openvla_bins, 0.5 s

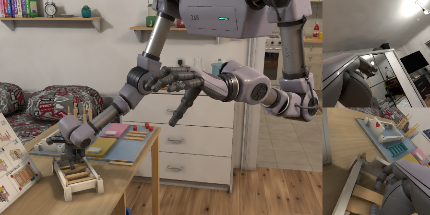R -358 243 1431, 5 98 21, -21 -19 96, 16, tips 15 25 109, 23 67 110, 5 44 71, -11 40 64, -27 38 57. L 2 -10 744, -78 61 -14, 43 68 59, 96, tips 15 12 123, 26 -105 124, 5 -106 125, -16 -106 122, -40 -102 103. Base. Camera 679, 0 -96 -28

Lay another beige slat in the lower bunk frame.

128 118 125 128 128 128 42 128 128 128 128 128 128 128 128 128 128 128 128 128 128 129 128 128 128 128 128 128 255 128 128 128 128 128 128 128 128 128 128 128 128 128 128 128 128 128 128
